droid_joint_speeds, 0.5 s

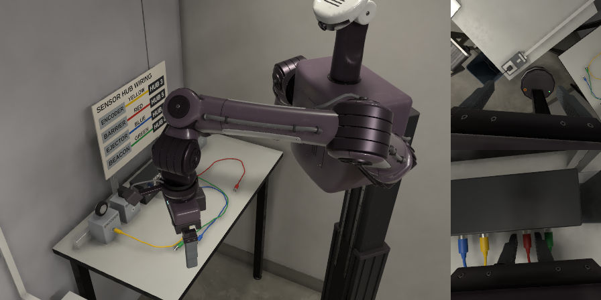R joints -12 27 32 79 -41 -55 60, 382 -582 48, 23 -24 -94, -72 -69 1, 30. L joints 138 30 -129 85 -84 41 133, 529 226 499, 0 0 -100, 0 -100 0, 110. Torso joints 925. Base. Camera 652 844 1146, -27 -78 -57, -95 32 0

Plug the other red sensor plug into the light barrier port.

[0.00, 0.00, 0.01, 0.00, 0.00, 0.01, 0.00, 0.73, 0.00, 0.00, 0.00, 0.00, 0.00, 0.00, 0.00, 0.00, 0.000, 0.000, 0.000, -0.001]
